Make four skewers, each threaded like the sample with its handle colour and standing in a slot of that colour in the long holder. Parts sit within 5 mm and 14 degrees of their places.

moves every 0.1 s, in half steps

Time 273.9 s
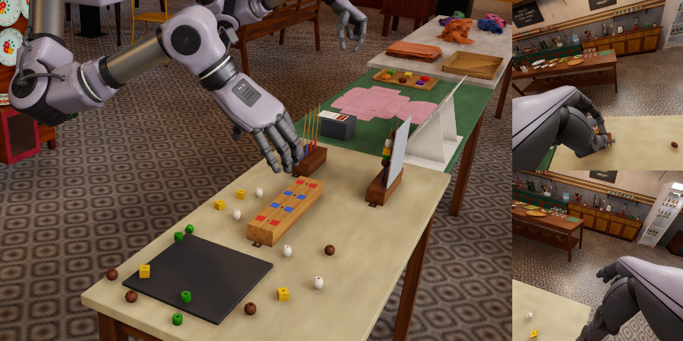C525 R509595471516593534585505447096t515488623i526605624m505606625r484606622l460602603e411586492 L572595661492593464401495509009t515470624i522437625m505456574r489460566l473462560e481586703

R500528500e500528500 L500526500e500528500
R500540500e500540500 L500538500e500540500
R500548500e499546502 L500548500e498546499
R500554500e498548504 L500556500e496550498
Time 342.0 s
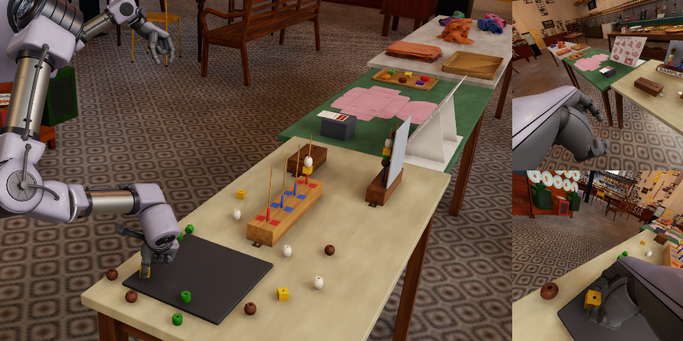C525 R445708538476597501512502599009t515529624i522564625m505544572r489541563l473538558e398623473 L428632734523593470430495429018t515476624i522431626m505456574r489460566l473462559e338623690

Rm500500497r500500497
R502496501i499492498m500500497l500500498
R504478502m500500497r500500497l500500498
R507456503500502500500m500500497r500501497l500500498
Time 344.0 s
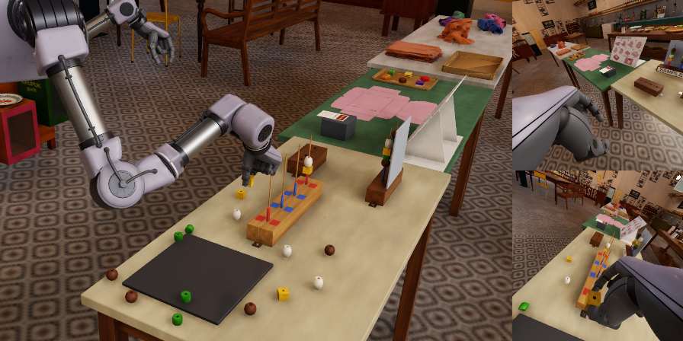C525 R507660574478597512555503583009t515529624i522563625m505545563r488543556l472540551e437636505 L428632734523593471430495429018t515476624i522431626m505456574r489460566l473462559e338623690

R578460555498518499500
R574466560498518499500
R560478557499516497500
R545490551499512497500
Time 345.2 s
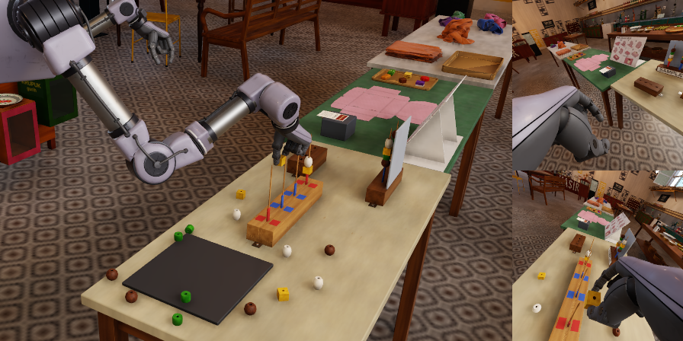C525 R524654591481597514567503574009t514530625i522563625m505545563r488543556l472541551e449635535 L428632734523593470430495429018t515476624i522431626m505456574r489460566l473462559e338623690

R477504512501498503500
R479504513501496503500
R488502508
R495510502t503508498
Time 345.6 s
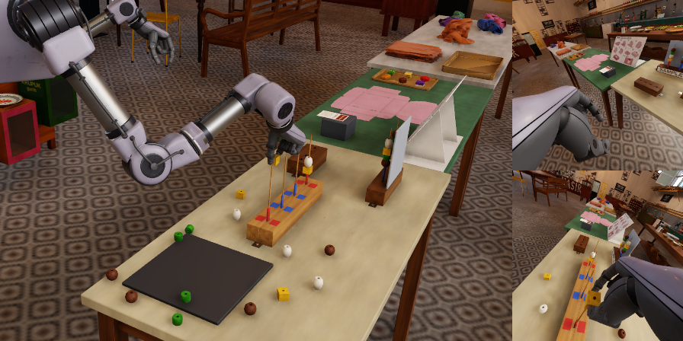C525 R521655593479597514566503575009t514530625i522563625m505545563r488543556l472541551e447636536 L428632734523593470430495429018t515476624i522431626m505456574r489460566l473462559e338623690

R497522501501500503500
R498538499
R500552500500500500500
R500574500
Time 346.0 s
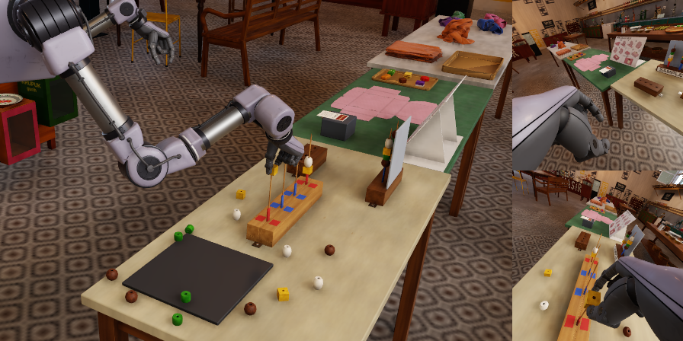C525 R521664593478597514565503575009t515530625i522563625m505545563r488543556l472541551e445638536 L428632734523593470430495429018t515476624i522431626m505456574r489460566l473462559e338623690

R500588500
R498600499
R498594499
R498572499
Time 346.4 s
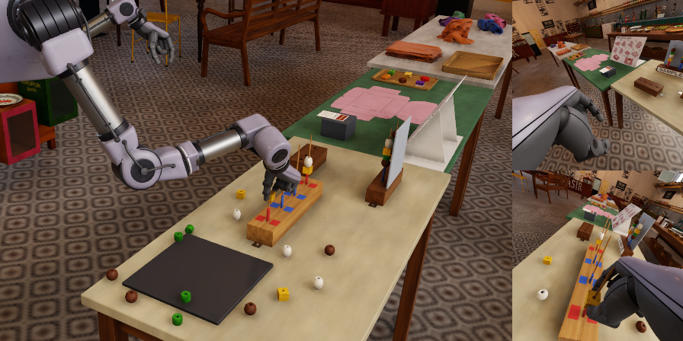C525 R520684593478597514565504576009t515530625i522563625m505545563r488543556l472541551e441640537 L428632734523593470430495429018t515476624i522431626m505456574r489460566l473462559e338623690

R500544500t501506498i500494498
R500524500t500502499i500498499
R500510500t500499500i500501500
hold
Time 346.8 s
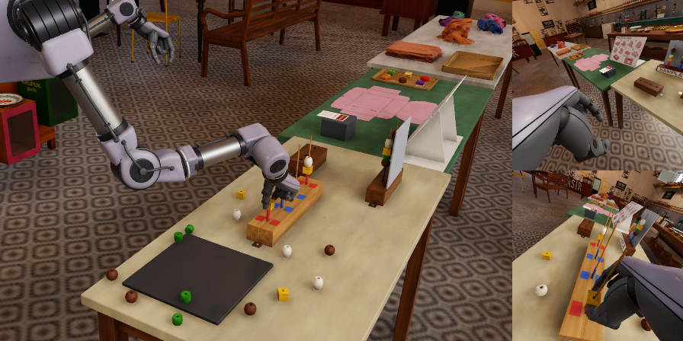C525 R520688593479597514566503575011t515529624i522564625m505545563r488543556l472541551e440640538 L428632734523593470430495429018t515476624i522431626m505456574r489460566l473462559e338623690

Rt500499500i500501500
Rt500499500i500501500
Rt500497500i500503500
hold
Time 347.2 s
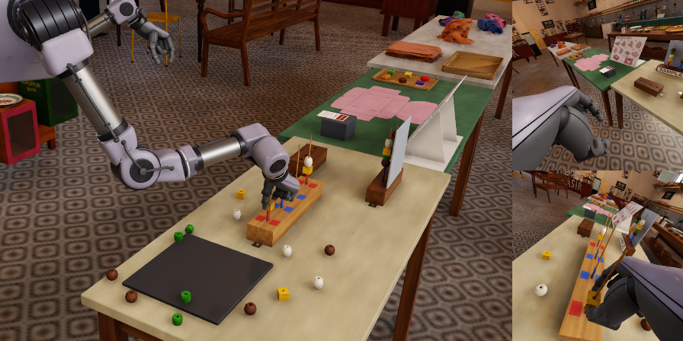C525 R520688593479597514566503575013t515527624i522566625m505545563r488543556l472541551e440640538 L428632734523593470430495429018t515476624i522431626m505456574r489460566l473462559e338623690

Rt500497500m500499504r500499504l500498503
R500498500m500499506r500499505l501497505
R501482498t500496500i500504500m500500506r500499505l501498506
R504466491500498500500t500493500i501507500m500500506r500499505l500499505
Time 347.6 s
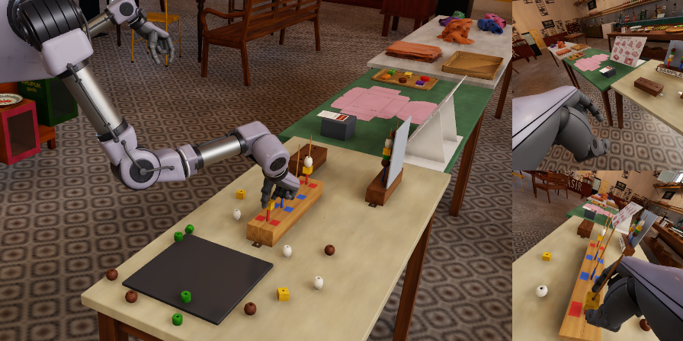C525 R520686592479597514566503575019t515523624i523570626m505544569r488541561l473538556e441640538 L428632734523593470430495429018t515476624i522431626m505456574r489460566l473462559e338623690

R511462466500496500500m500500506r500499505l500500504
R513468438500492500500r500499504
R490484425500488500500
R459500429500484500500i500501500
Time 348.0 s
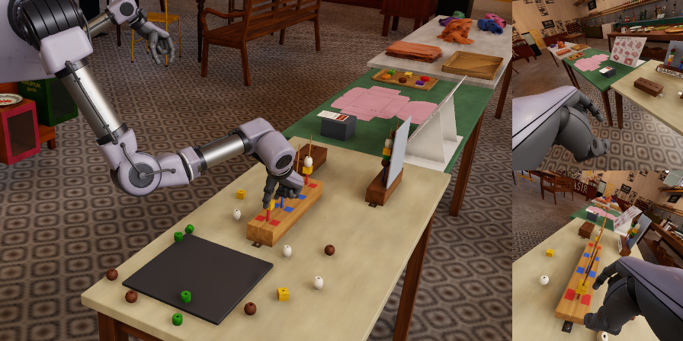C525 R520681580479597512560503580026t515518624i523575626m505544574r489540566l473538559e442639527 L428632734523593470430495429018t515476624i522431626m505456574r489460566l473462559e338623690

R430512442502482501500
R415518449502480501500
R409522453500480500500
R406522456500482500500
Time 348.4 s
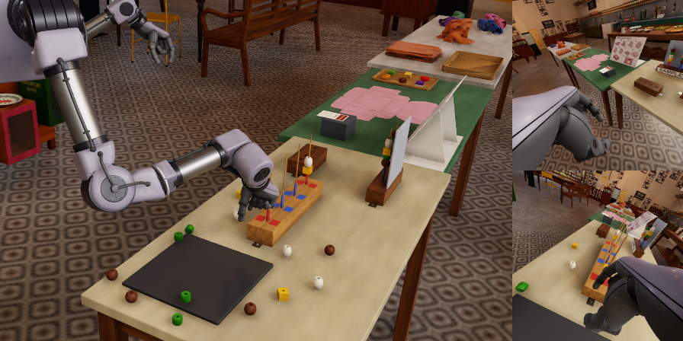C525 R505684570478597510550503587027t515518624i523576626m505544574r489540566l473538559e432640509 L428632734523593470430494429018t515476624i522431626m505456574r489460566l473462559e338623690

R405524457502482501500
R405524457501480503500
R407522458501480503500
R407522458502482501500
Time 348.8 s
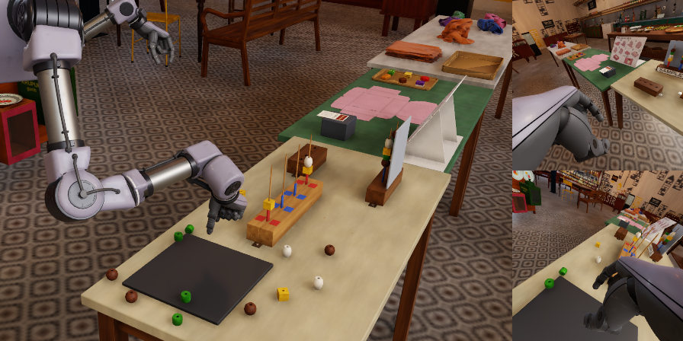C525 R485688562476597507538502593027t515518624i523576626m505544574r489540566l473538559e420637493 L428632734523593470430494429018t515476624i522431626m505456574r489460566l473462559e338623690

R406524456500482500500
R404524455500480500500
R404522459501480503500
R407522458501482503500
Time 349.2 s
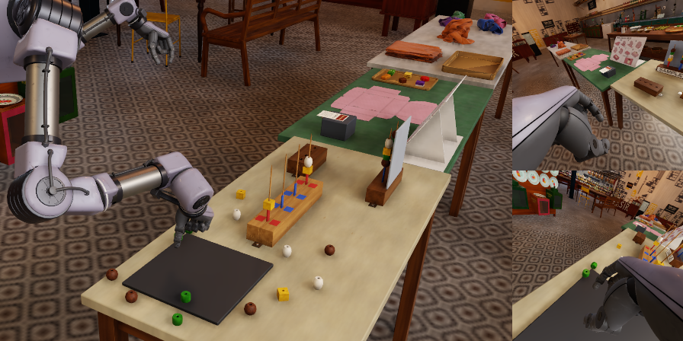C525 R465693553476597504525502597027t515518624i523576626m505544574r489540566l473538559e409629480 L428632734523593470430494429018t515476624i522431626m505456574r489460566l473462559e338623690

R407522458500482500500
R407522458500482500500
R407524458500480500500
R409522459500482500500
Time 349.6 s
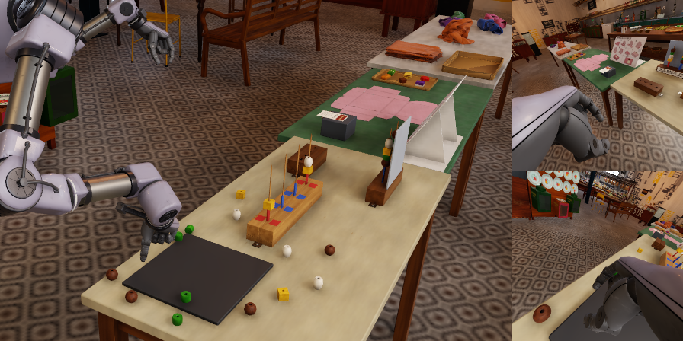C525 R443699543476597500510502600027t515518624i523576626m505544574r489540566l473538559e398621471 L428632734523593470430494429018t515476624i522431626m505456574r489460566l473462559e338623690

R422518465500484500500
R436514471501488503500
R458510481501492503500
R473506488500494500500
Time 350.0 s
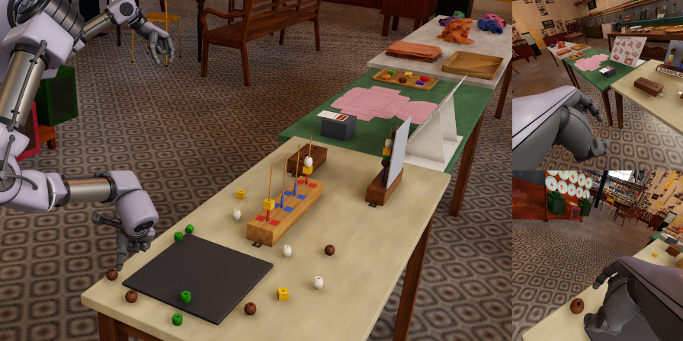C525 R431701537476597499502502600027t515518624i523576626m505544574r489540566l473538559e391616467 L428632734523593470430495429018t515476624i522431626m505456574r489460566l473462559e338623690

R487504494
R496502498
hold
hold
R492524499
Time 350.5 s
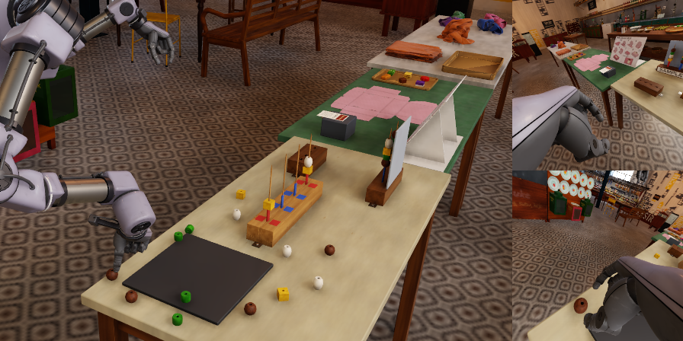C525 R429702537476597499501502600027t515518624i523576626m505544574r489540566l473538559e390615467 L428632734523593470430495429018t515476624i522431626m505456574r489460566l473462559e338623690

R484546497t500502500i500498500
R480546500t500506500i499495500
R486532498t500509500i499492500
R495516498t500507500i499490500
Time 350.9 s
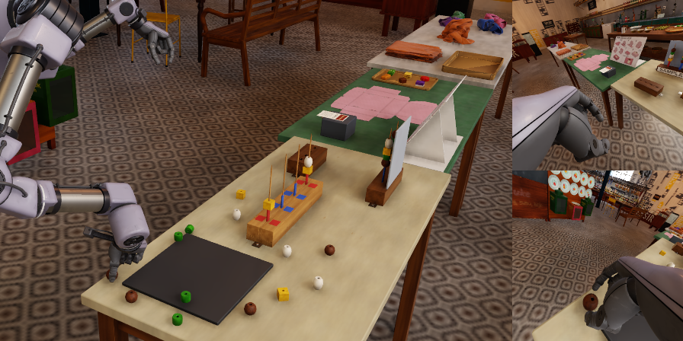C525 R426710536476597499501502600020t515523624i523571626m505544574r489540566l473538559e384621473 L428632734523593470430495429018t515476624i522431626m505456574r489460566l473462559e338623690

Ri499495500
R500500500t500504500i499496500
Rt501504499i500497499
Rt501508498i499492498m500500497r500500497l500500498
Rt501508498i499491497
